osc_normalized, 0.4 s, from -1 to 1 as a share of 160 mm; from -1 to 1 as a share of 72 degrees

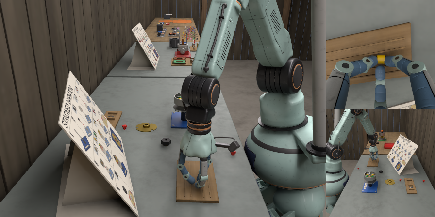R 250 315 29, 0 0 -100, 67 74 0, 10, tips 0 -14 147, 12 8 146, -9 5 145. Base. Camera 306 1012 512, 5 -93 -37, -100 -5 0

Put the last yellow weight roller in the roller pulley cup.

[0.000, -0.009, 0.106, 0.000, 0.000, 0.000, 1.00, 0.000, 0.000, 0.000, 0.000, 0.000, 0.000, 0.000, 0.000, 0.000, 0.000, 0.000, 0.000]
